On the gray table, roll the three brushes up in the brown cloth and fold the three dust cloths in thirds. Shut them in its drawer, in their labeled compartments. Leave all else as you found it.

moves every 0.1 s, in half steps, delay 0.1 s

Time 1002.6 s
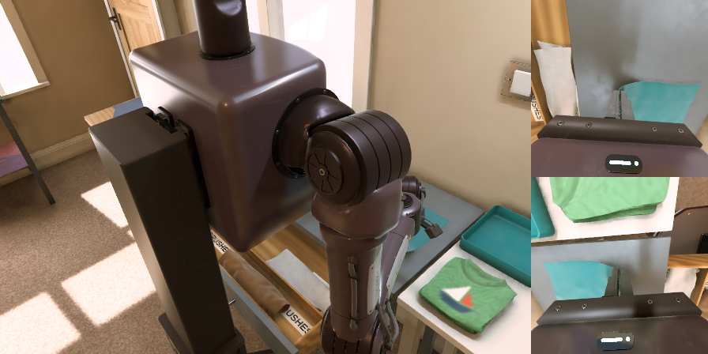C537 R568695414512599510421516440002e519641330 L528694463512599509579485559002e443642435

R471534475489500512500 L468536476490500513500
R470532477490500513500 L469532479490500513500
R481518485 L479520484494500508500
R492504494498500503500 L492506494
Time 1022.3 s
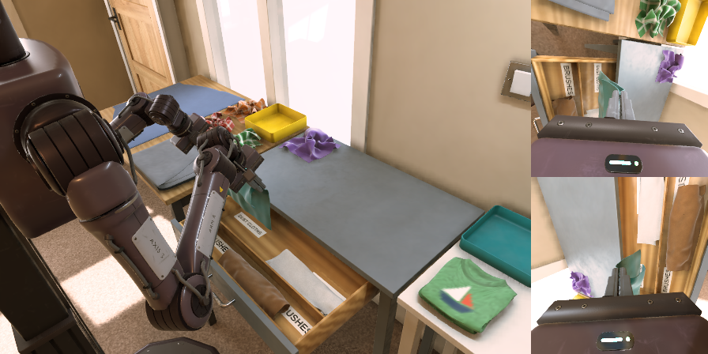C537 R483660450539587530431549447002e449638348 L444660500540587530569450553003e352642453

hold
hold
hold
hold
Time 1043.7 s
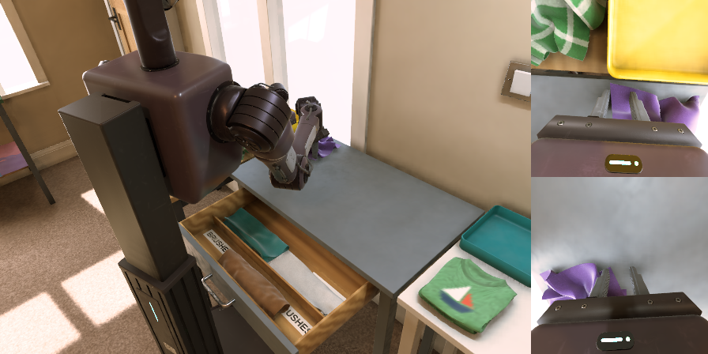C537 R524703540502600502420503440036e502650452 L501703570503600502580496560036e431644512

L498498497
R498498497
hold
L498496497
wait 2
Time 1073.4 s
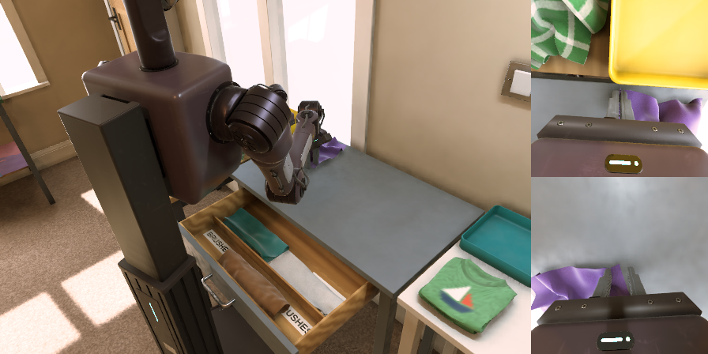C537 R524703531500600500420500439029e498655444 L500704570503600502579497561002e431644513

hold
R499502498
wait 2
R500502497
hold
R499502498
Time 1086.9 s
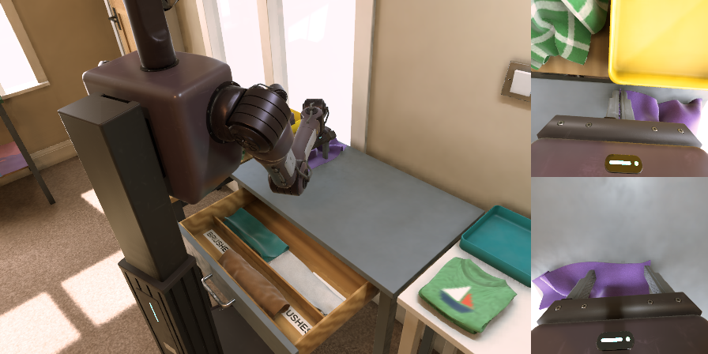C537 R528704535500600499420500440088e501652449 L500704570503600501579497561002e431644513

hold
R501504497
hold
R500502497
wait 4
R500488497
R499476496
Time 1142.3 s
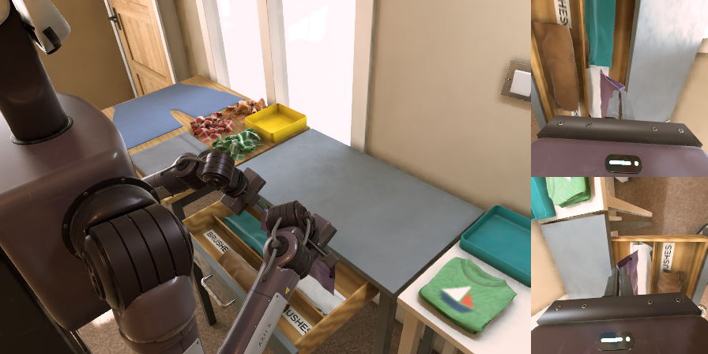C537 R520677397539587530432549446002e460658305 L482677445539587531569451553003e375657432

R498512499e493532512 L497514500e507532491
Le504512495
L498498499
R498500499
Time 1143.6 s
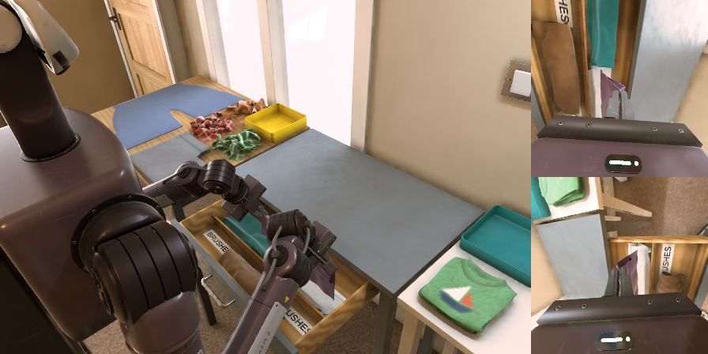C537 R519681396539587530431549446002e459661304 L482681445539587531569451553003e375660432

R487518485500502503500 L489522484497502500500
R487518485 L488520486497500500500
R487520485499500502500 L488522486498500503500
R490522487496500505500 L490524490496502505500
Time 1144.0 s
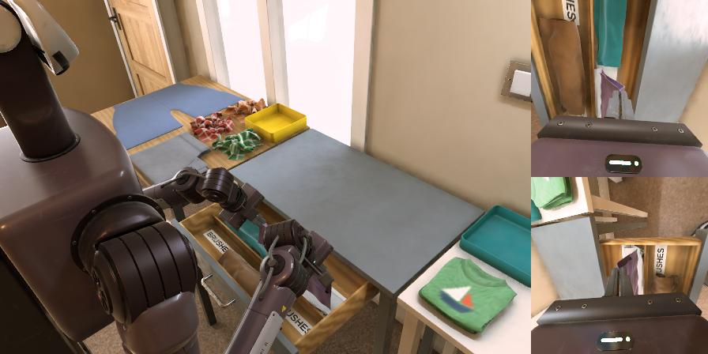C537 R516686393538588529430548447002e459660299 L479686442538588529570453554003e372659434

R490526490495500506500 L492526491495502506500
R489528494495500506500 L491528493495500506500
R491528495495500506500 L492526494495500506500
R502522501495500506500 L502522501496500505500
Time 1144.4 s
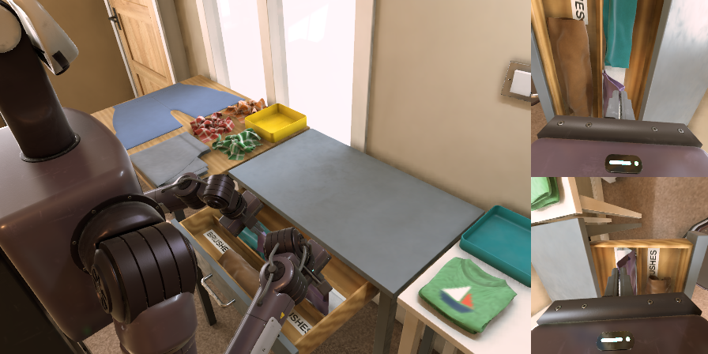C537 R514692391534591526428542445002e456660300 L478692440534591525572458555003e372660430

R514520508496500505500 L513520510496500505500
R519518515498500503500 L516518515
R519518515 L517518514498500503500
R517516514 L517516514500500500500
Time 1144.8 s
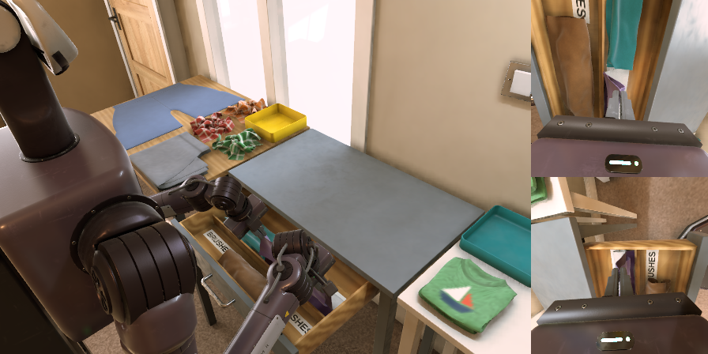C537 R517696393530592523426538444002e456662305 L480697442531592523574462555003e375661427

R516518512502500497500 L517516514504500495500
R516518512505500494500 L516518512505500494500
R516518512505500494500 L516518512505500494500
R516516512505500494500 L517516514505500494500
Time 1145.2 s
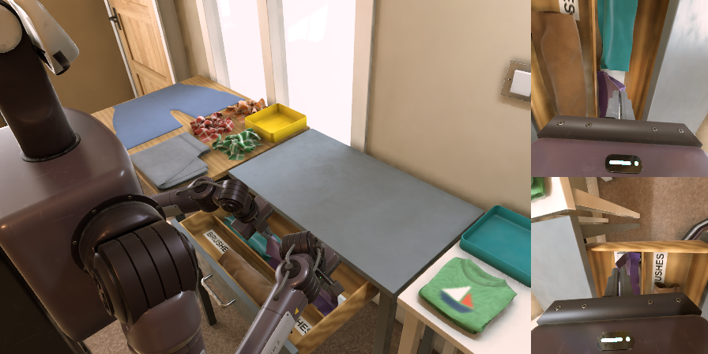C537 R522701396533591525427541445002e465661303 L485701445533591525573459555003e378660434

R516518512505500494500 L517518514504500495500
R519518512504500495500 L516518512504500495500
R517518514504500495500 L517518514505500494500
R518516516507500491500 L519518515506500489500
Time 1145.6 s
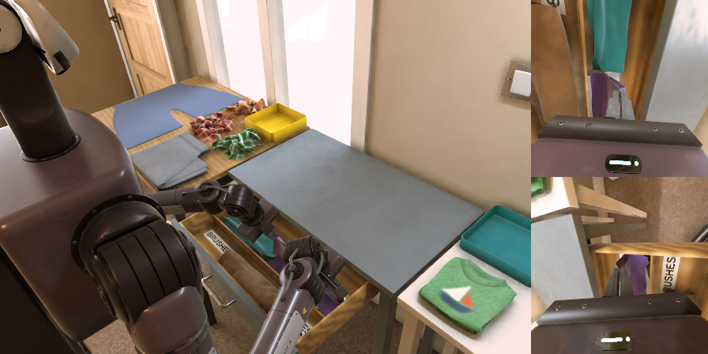C537 R525705399536589527429545446002e470659302 L488705448536589527571455554003e379658439

R519518515510500487500 L519518515507500488500
R521520516510500487500 L519520515510500487500
R521518516510500487500 L521520516510500487500
R521518516510500487500 L521518516510500487500
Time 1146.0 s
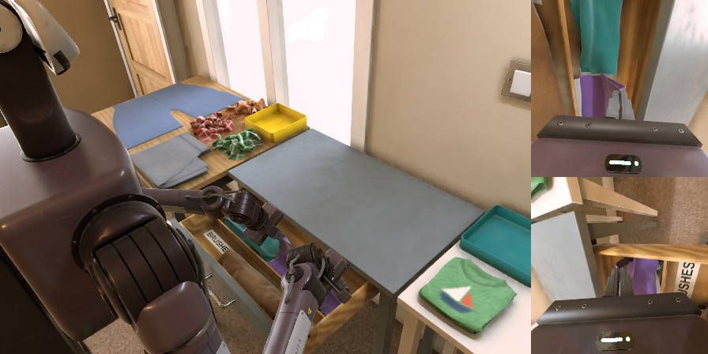C537 R530710403544584533433555450002e482655299 L494710452544584533567445550003e381653450

R517518514509500489500 L519516515509500489500
R509510507506500492500 L511510509506500492500
hold
R498498499
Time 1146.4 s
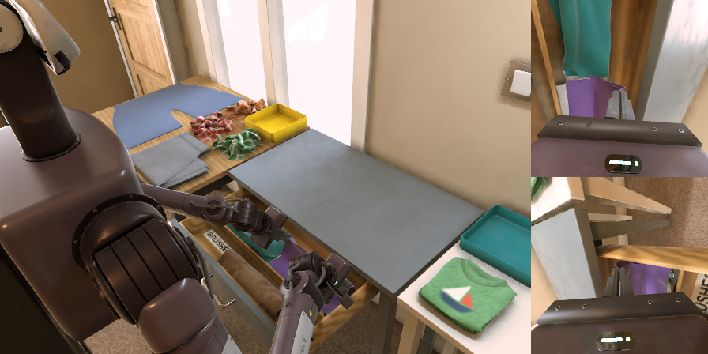C537 R534713406549579537437562453002e485653299 L497713455549579538563438548003e384651453

hold
hold
hold
R507494508504500495500 L506496505503502492500
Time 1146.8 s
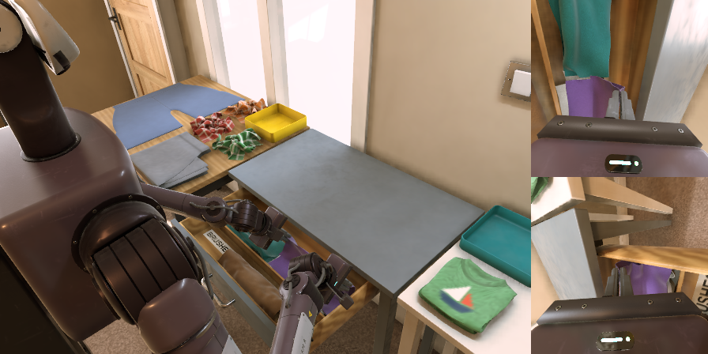C537 R534713406549579537437562453002e485653299 L497713455549579538563438548003e384651453

R514490511509498489500 L513492510507502488500
R514494511509498489500 L513494513509500489500
R513498510506500492500 L513498510506500492500
R513500510505500494500 L513500510505500494500
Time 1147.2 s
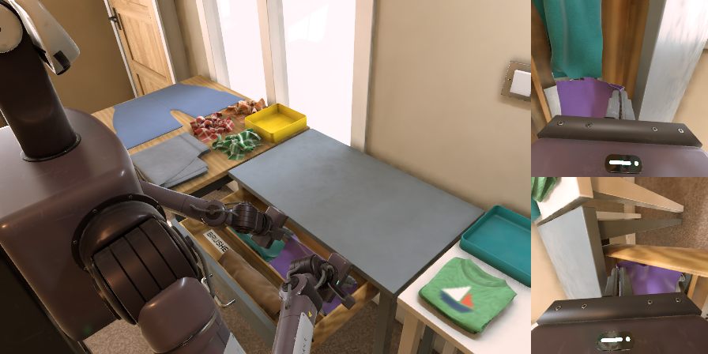C537 R537712408554574541442568455002e486652299 L500713457554573541559432544003e385650455

R509500507505500494500 L509500507504500495500
R505498504 L505500504502500497500
hold
L498498499
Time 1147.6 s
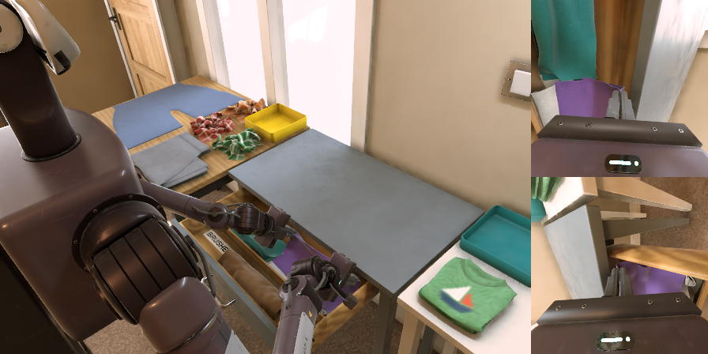C537 R539712409556571543444571457002e487652300 L502713458557571542557430543003e386649456

hold
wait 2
R491496493496500505500 L491496493498500503500
R483492486494500508500 L481492485494498508500
R479494484494502508500 L477494484493498509500
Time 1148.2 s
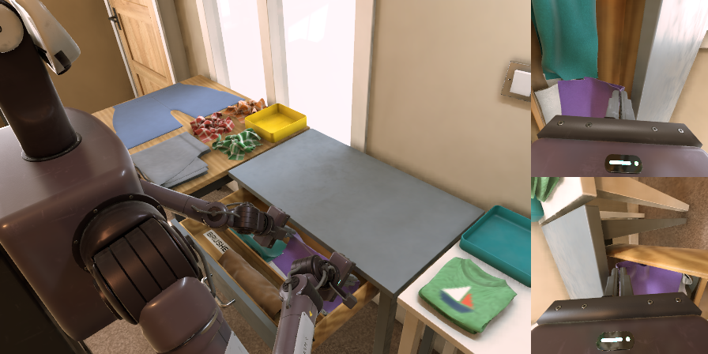C537 R537712409554573541442568456002e487652300 L501713457555573541558431544003e386650456

R479500484494500508500 L478500486494500508500
R481502485494500508500 L481502488495500506500
R481504485494500508500 L481504485495500506500
R478508486493500509500 L481508485493500509500
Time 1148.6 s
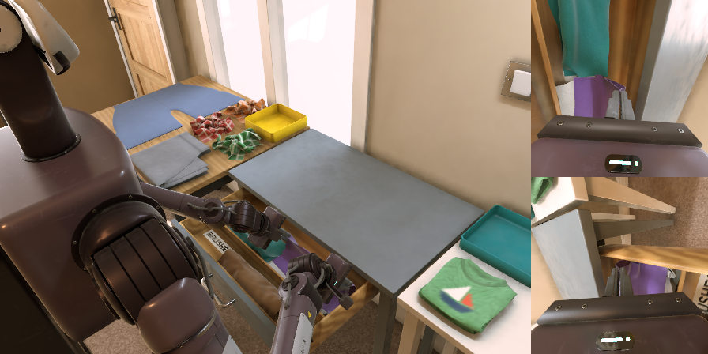C537 R533712405549578537437562453002e485653298 L496713454550578537562438547003e382651454

R478512486493500509500 L479514484491500511500
R479514484491500511500 L478514483491500511500
R478514486490500513500 L478514483491500511500
R480516487489500514500 L481516485489500514500
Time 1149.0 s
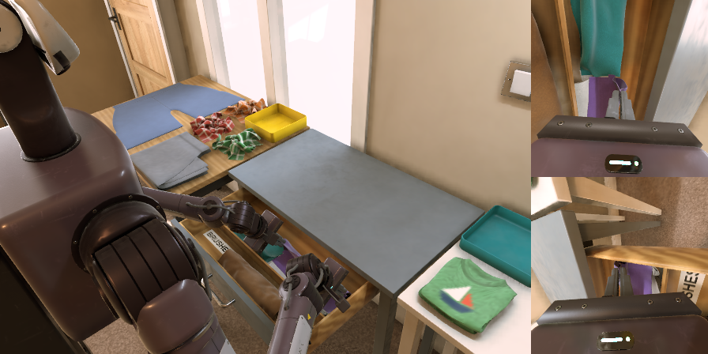C537 R529715402543584533433555449002e482654297 L492716451544584533566445551003e381653451

R481520485488500516500 L483520486486500517500
R483520486486500517500 L483520486488500519500
R484520488485500519500 L483520489488500519500
R486522489484500521500 L486520492485500519500
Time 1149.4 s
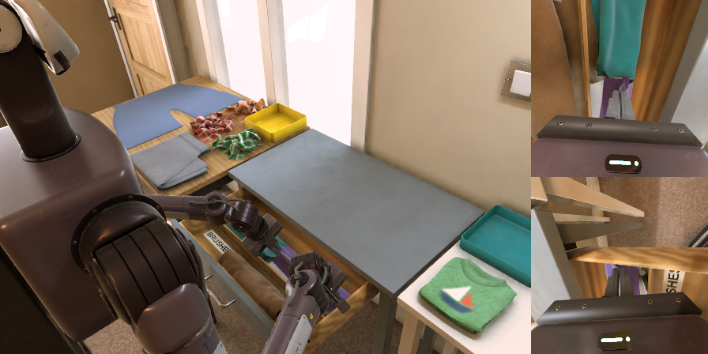C537 R525720399531592523427539444002e474659304 L488720448531592524573461556003e382658440

R489520491484500521500 L488522493483500522500
R491520493484500521500 L491522493483500522500
R492520494484500521500 L491520493484500521500
R492512497490500513500 L494512495490500513500
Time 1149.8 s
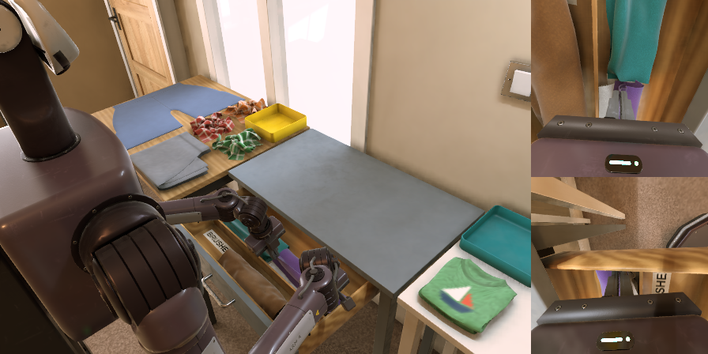C537 R523724397517598513422522441002e469662313 L486725446518598513578478559003e388661431

hold
hold
hold
hold
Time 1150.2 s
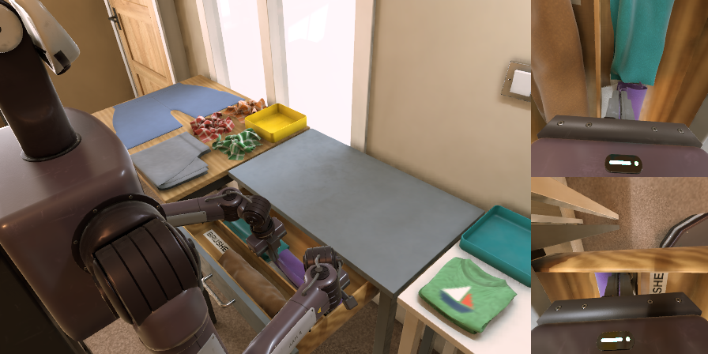C537 R522725397514598511422518440002e467663318 L486726446514598510579483559003e391662428

R497500498501502498515 L495500496503500500515
R495502496501502498509 L494502495504500498509
R494500495502500497500 L494502495504500495500
R495498496504500495500 L494500495504500495500
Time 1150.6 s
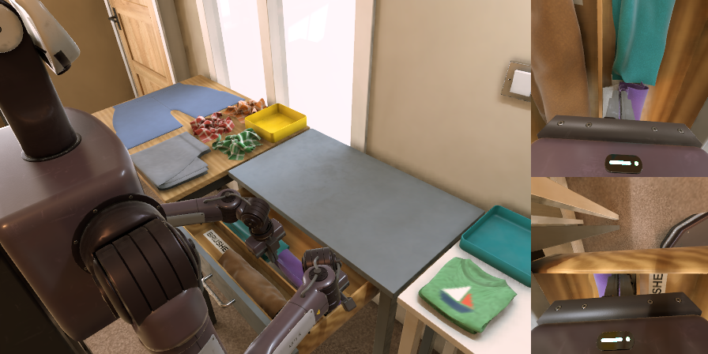C537 R522726397515598511421519441007e467662317 L485726445515598512578481559003e390662429

R495496496 L494496495502500497500
R495494496502500497500 L495494496502500497500
R495492496 L497492498502500497500
R495490496502500497500 L496490499
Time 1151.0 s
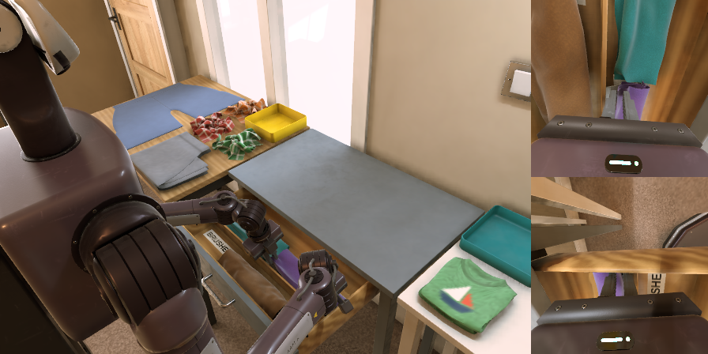C537 R521725396518598513422522442011e467662313 L484726445518597514578477559012e387661431

R497488498 L496488499501500498500
R497488498501500498500 L495488496501500498500
R496488499 L495488496501500498500
R495486496 L496486499
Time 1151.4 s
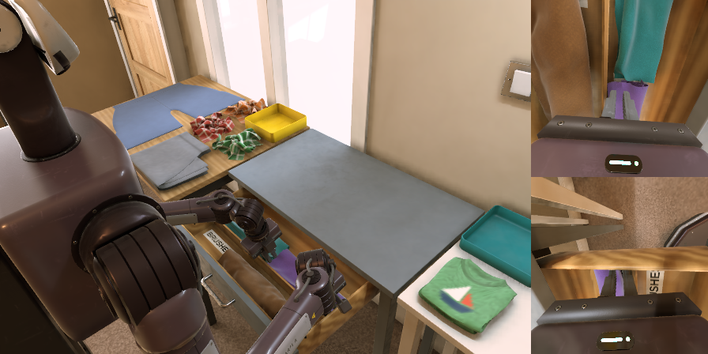C537 R521722396519597514422524442011e466662311 L483723444519597515577476558012e385661431

R495484496 L496484499
R495484496 L495484496
R497484498 L495484496
R497484498 L495486496
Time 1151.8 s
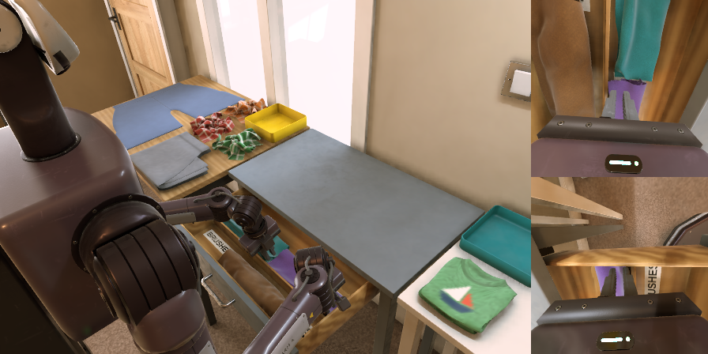C537 R520719395519597514422524442011e464662312 L483720444519597515577476558012e384662429

R497486498 L497486498
R497486498 L498486499
R498486499 L498484499
R498486499 L498484499
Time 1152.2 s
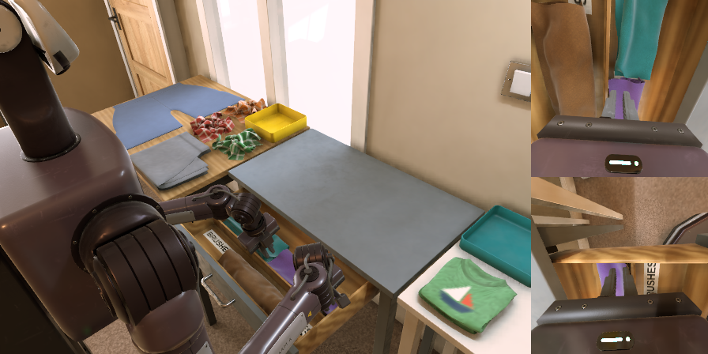C537 R520716395519597514422524442011e462663313 L482717444519597515577476558012e384662427

R497486500 L498486499
R496484499 L498486499
R497484498 L498486499
R498486499 L498484499
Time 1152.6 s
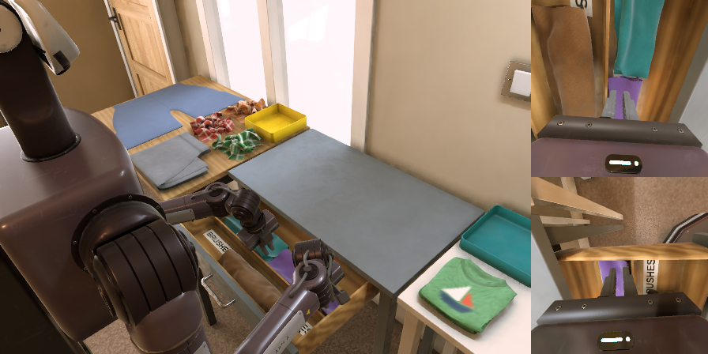C537 R519713395519597514422524442011e460663314 L482714444519597515577476558012e384662426

R498486499 L497486498
R498486499 L497488498
L498492499
R498496499
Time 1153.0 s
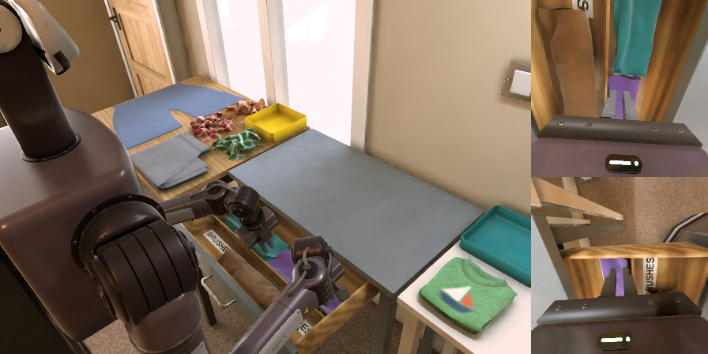C537 R519711395519597514422524442011e459663315 L482712443519597515577476558012e384663424

hold
L498498499
hold
Re496500499
Re490500497
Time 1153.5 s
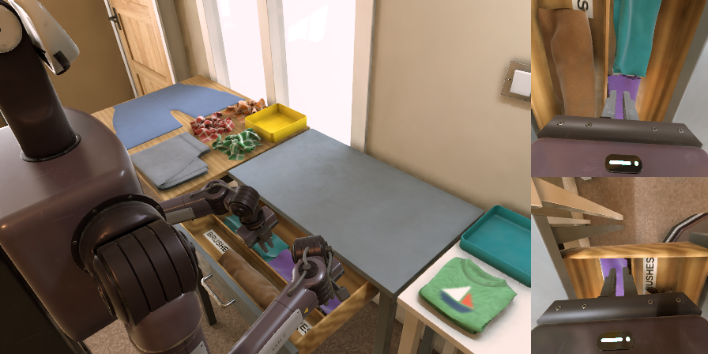C537 R519710395519597514422524442011e458663315 L482711443519597515577476558012e384663424

R499498502e487500497
Re488500499
hold
hold
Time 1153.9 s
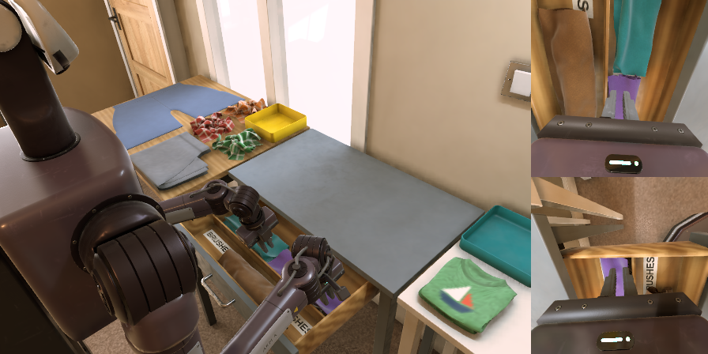C537 R519710395519597514422523442011e456663315 L482711443519597515577476558012e384663424

Re493502499
hold
R495498496500500500540
R493484489501500498540 L488484493
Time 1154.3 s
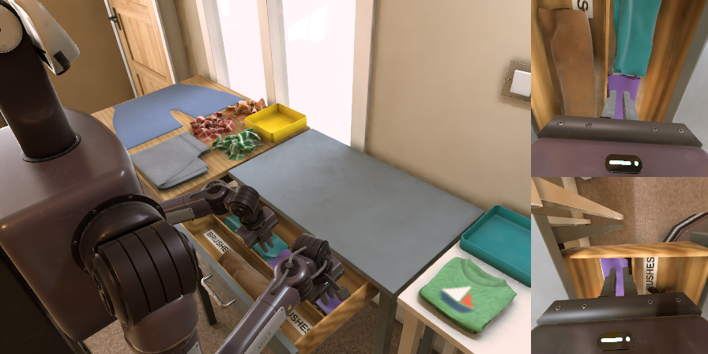C537 R519710395519597514422524442011e454664315 L482711443519597515577476558012e384663424

R489464479501500498540 L475466483501500498500
R484450472498500499540e492496481 L467456477
R481448470498498499540e494496478 L463456476501500498500
R485460468500498500540e490496480 L461468475500500497500
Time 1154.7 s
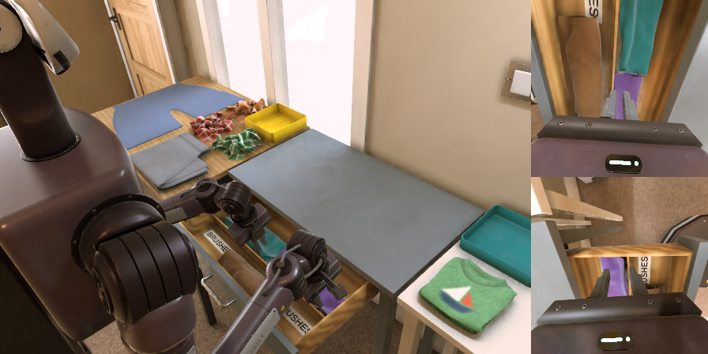C537 R516701389520597515423525441049e452663310 L476703439521597516577474558012e379663418

R487474465500500500540e482496481 L458486472501500498500
R487480465500500500540e478494480 L455496470501500498500
R488482463500500500540e478494480 L453498469501500498500
R488480463500500500533e476494482 L453498469501500498500
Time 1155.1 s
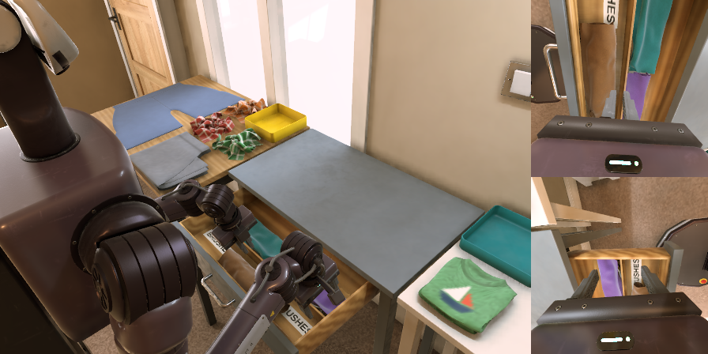C537 R514696383519597515423524441084e448662307 L468701434522596516577473558012e371662417

R487480462e474492482 L453498469502500497500
R487482462e472492484 L453498469
R488482463e471492485 L454498472501500498500
R488482463e470490487 L455496470501500498500
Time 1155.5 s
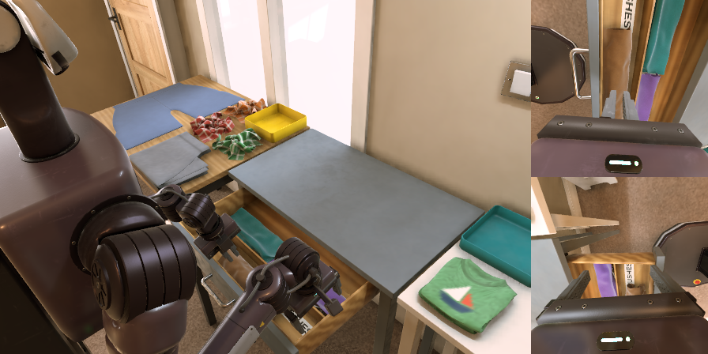C537 R511692373519597515423525441110e440660302 L456701426524595518576470558012e356657426

R488482463e470488487 L453496469501500498500
R486486459e463486489 L455504467501500498500
R487490455e456484491 L459510468502500497500
R488492453e451482498 L459514468
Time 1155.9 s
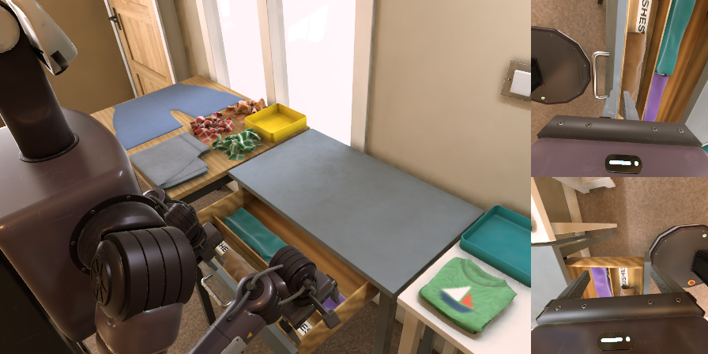C537 R508689364519597515423525441110e431656299 L447701420526595520575468557012e352648444

R488492453e448482502 L459516468500502497500
R487492452e448480508 L459516468
R487492455 L459514471501500498500
R491494465 L467512477
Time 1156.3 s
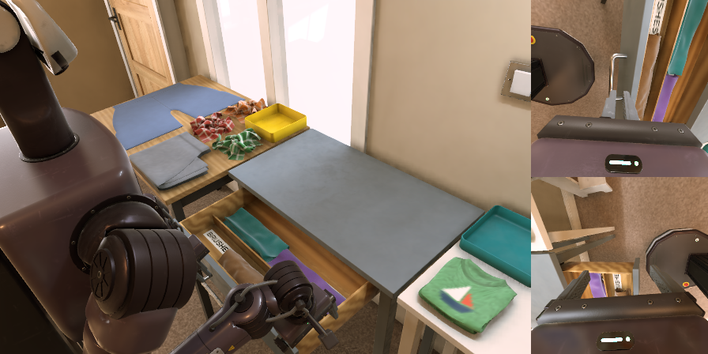C537 R506687356519597515423525441110e422653301 L439704414527594520575466557012e358639460

L482506491
R499500494 L494502495
hold
hold
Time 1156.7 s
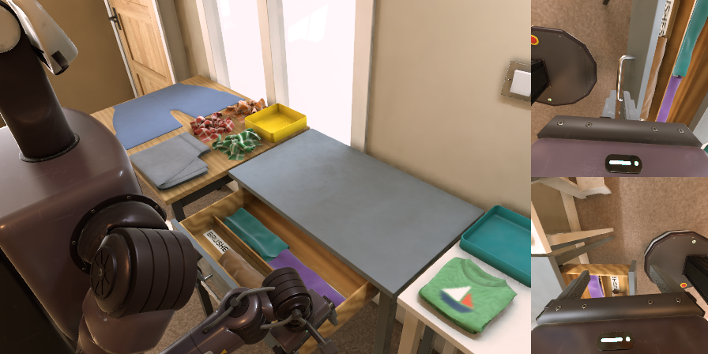C537 R506687353519597515423524441110e417651303 L436705412527594521575466557012e366634468

hold
L500518497
L500536497501500498500
L501542498
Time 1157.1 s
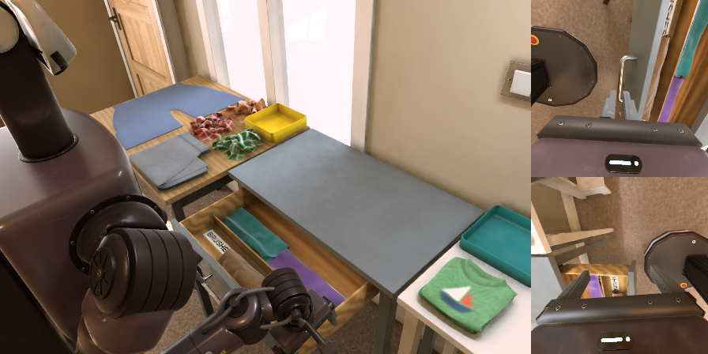C537 R505687352519597515423524441110e417651303 L436709412528594521575465557012e373633471

L498542499
R498498499 L495542496500500500500e566488513
L495540496501500498500e567490509
L498542499e554494502
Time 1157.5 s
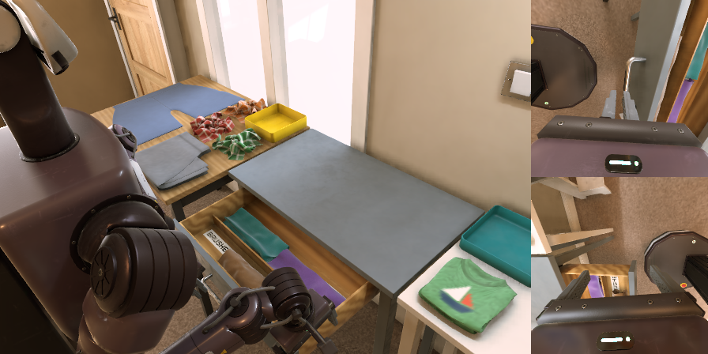C537 R506687353519597515423524441110e417651302 L436717412529593521574464556012e384630474

L500544500501500498500
L503544502
L503540502501500498500
L500524500
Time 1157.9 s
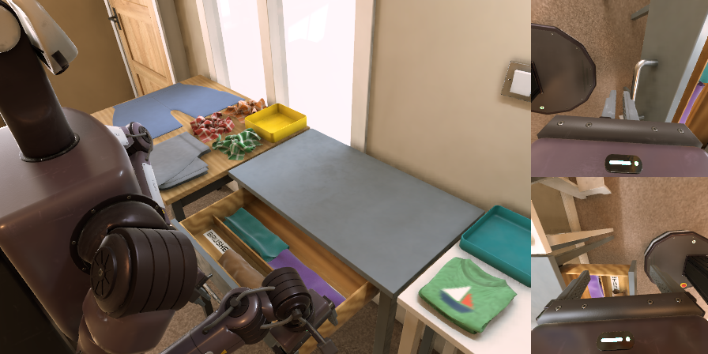C537 R506687353519597515423524441110e417651302 L436728413530593523574463556012e398630473

hold
hold
hold
L505500504
L510500510
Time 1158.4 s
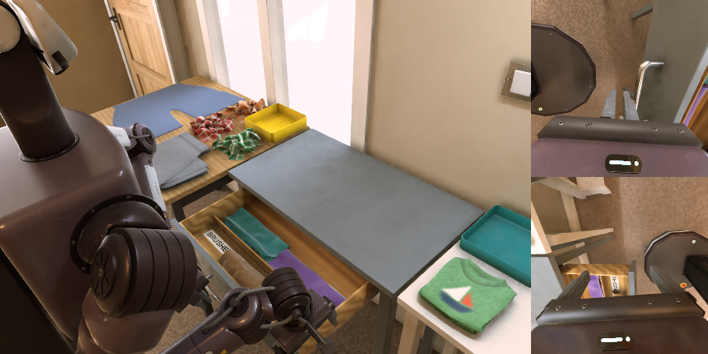C537 R506687353519597515423524441110e417651302 L436729413530593523574462556012e399630473

L513500513
L517500514
L523500516501502498500
L528498519
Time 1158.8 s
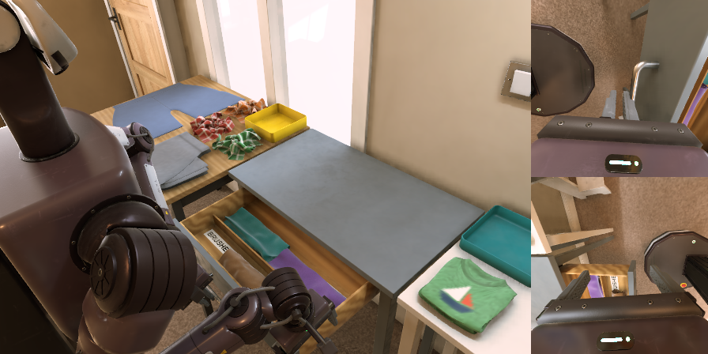C537 R505687353519597515423524441110e417651302 L439730415530593522574463556011e397629473

L533498523501500498500
L536498525
L538498527502500497500
L541498529
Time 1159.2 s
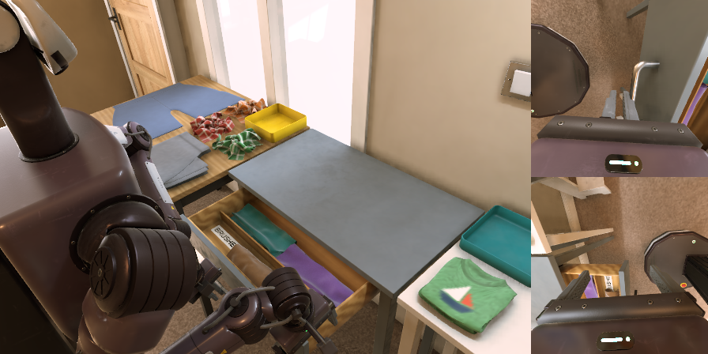C537 R506687353519597515423524441110e417651302 L446730420531592523574462555011e395629474

L542498530502500497500
L542498530
L542496530502500497500e510496500
L542496530e514494501
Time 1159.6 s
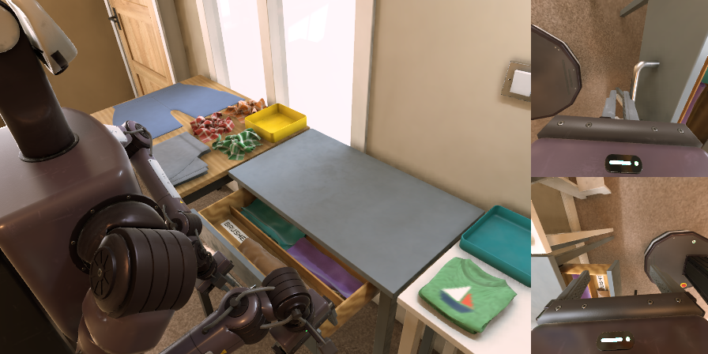C537 R506687353519597515423524441110e417651302 L455730427532592524573460555011e396629474

L542496530502500497500
L542496530
L541496529502500497500
L541496529
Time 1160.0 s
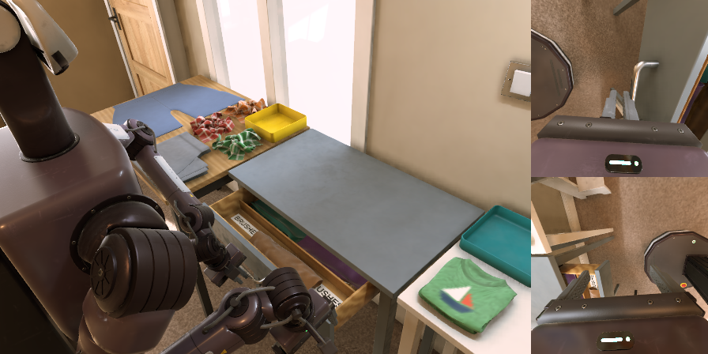C537 R506687353519597515423524441110e417651302 L462730433533591525573459554011e398628474

L542496528502500497500
L543496529
L542496528502500497500
L541496529e522494497
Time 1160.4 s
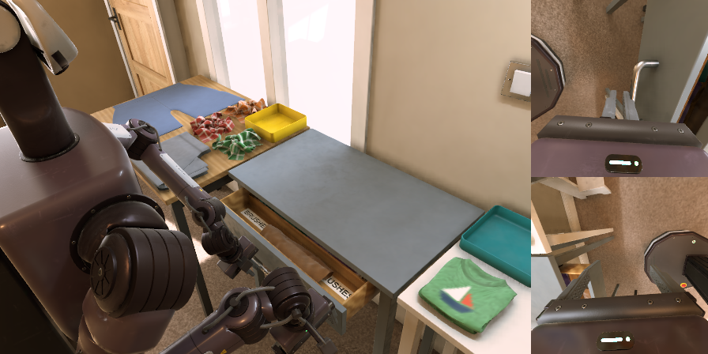C537 R505687353519597515423524441110e417651302 L471730440534590526572457554011e401628474

L541496529502500497500
L541496529
L536496525502500497500
L533494523
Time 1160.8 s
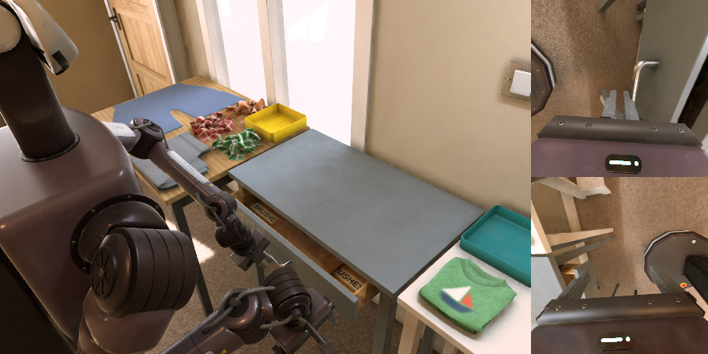C537 R506687353519597515423524441110e417651302 L481730447536589527571455554011e405627473

L528494519
L526494518
L523494516502500497500
L519496512
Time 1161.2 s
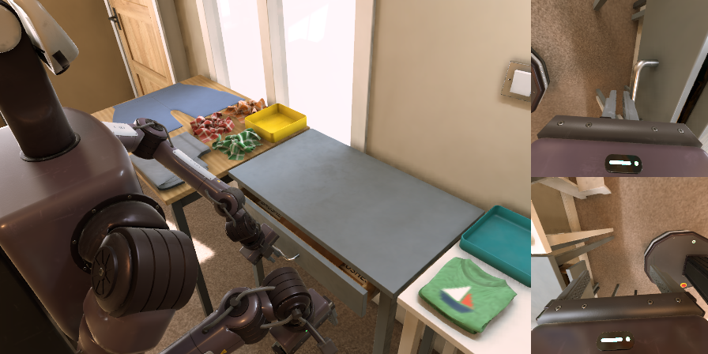C537 R506687353519597515423524441110e417651302 L487730452536589527571455554011e408627472

L509496505
L503494500
hold
hold
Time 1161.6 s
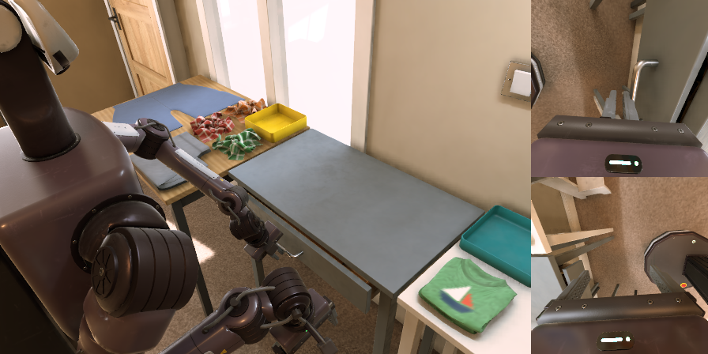C537 R506687353519597515423524441110e417651302 L489730453537589528571454554011e408627472

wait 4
L503496500
L504496501
L506496502
L508494503
